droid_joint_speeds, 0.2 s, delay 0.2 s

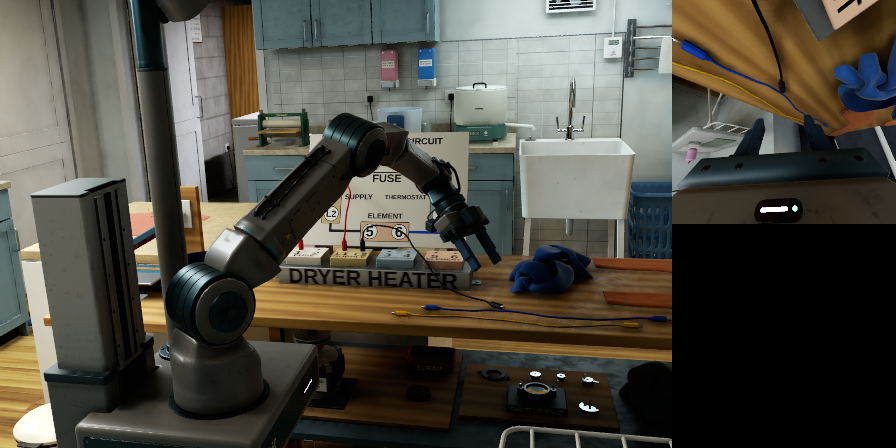R joints -51 51 22 68 -57 84 -58, 472 480 97, 53 -41 -74, 61 79 0, 56. Torso joints 519. Base. Camera 518 -966 556, -24 94 -25, 97 23 -5

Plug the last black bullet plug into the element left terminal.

[0.00, 0.08, -0.05, 0.05, -0.06, -0.11, 0.12, 0.49, 0.000, 0.000, 0.000, 0.00]
